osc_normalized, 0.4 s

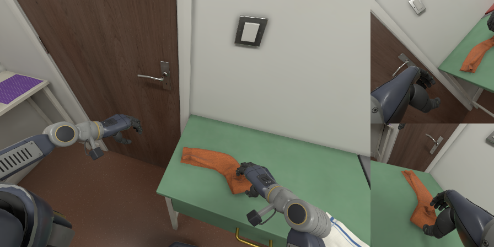R 392 -143 862, 23 12 -96, 86 44 26, 52, tips 15 13 124, 21 80 125, 4 80 125, -12 81 121, -27 83 109. L 458 283 944, 28 -19 -94, -79 51 -34, 37, tips 15 -21 124, 21 -73 126, 4 -72 126, -13 -73 121, -28 -75 109. Base. Camera 108 16 1455, 66 13 -74, 19 -98 0

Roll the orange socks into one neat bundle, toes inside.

[-0.017, -0.015, -0.038, 0.006, -0.027, -0.005, -0.09, 0.000, 0.000, 0.000, 0.000, 0.000, 0.000, 0.000, 0.000, 0.000, 0.000, 0.000, 0.000, 0.000, 0.000, 0.000, 0.000, 0.000, 0.000, 0.000, 0.000, 0.000, 0.24, 0.000, 0.000, 0.000, 0.000, 0.000, 0.000, 0.000, 0.000, 0.000, 0.000, 0.000, 0.000, 0.000, 0.000, 0.000, 0.000, 0.000, 0.000]
